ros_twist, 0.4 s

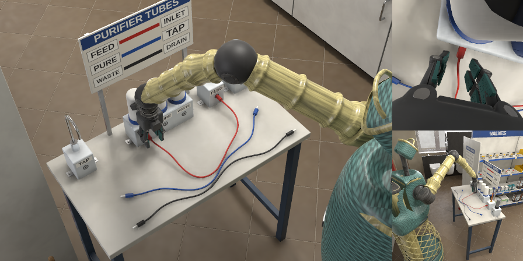R 867 -249 77, 5 -4 -100, -58 -82 0, 47. Camera 187 924 1707, 25 -59 -77, -93 -36 -3

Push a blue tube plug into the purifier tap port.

twist: {linear: {x: -0.036, y: 0.094, z: 0.063}, angular: {x: 0.00, y: -0.33, z: 0.44}}
gripper: {position: 0.047}
